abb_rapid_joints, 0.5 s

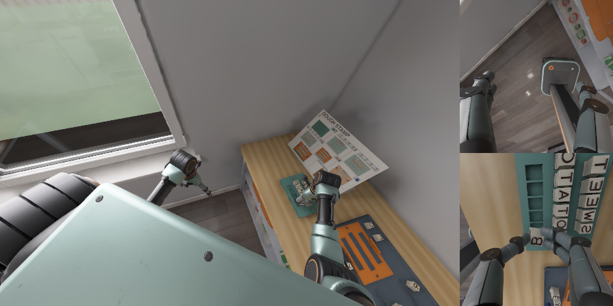R joints 15 -3 75 -3 -90 51, 497 -210 73, 0 1 -100, 64 -77 -1, 16, tips 0 -18 146, 12 14 146, -12 17 146. L joints -17 17 122 17 -104 99, 322 291 154, 0 0 -100, 0 -100 0, 126, tips 0 75 145, 12 -74 147, -12 -74 147. Torso joints 892. Base. Camera 120 29 844, 54 23 -81, 39 -92 0
T_ROB_R: MoveAbsJ [14.7,-3.4,75.1,-2.8,-89.7,51.2], vmax, fine, tool0;
T_ROB_R: g_MoveTo 16.1;
T_ROB_R: Set_thumb [0.0,-17.6,145.6];
T_ROB_R: Set_index [11.5,14.2,145.5];
T_ROB_R: Set_middle [-11.5,16.9,146.4];
T_ROB_L: MoveAbsJ [-16.8,17.4,122.3,17.2,-104.1,99.5], vmax, fine, tool0;
T_ROB_L: g_MoveTo 126.1;
T_ROB_L: Set_thumb [0.0,75.1,145.5];
T_ROB_L: Set_index [11.5,-74.1,146.5];
T_ROB_L: Set_middle [-11.5,-74.1,146.5];
Set_torso [892.1];
Set_base [0.0,0.0,0.0];

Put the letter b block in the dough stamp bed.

T_ROB_R: MoveAbsJ [14.7,-3.1,75.2,-2.6,-89.8,51.2], vmax, fine, tool0;
T_ROB_R: g_MoveTo 12.7;
T_ROB_R: Set_thumb [0.0,-15.8,145.1];
T_ROB_R: Set_index [11.5,14.7,145.7];
T_ROB_R: Set_middle [-11.5,13.6,145.4];
Set_base [0.1,0.0,0.0];
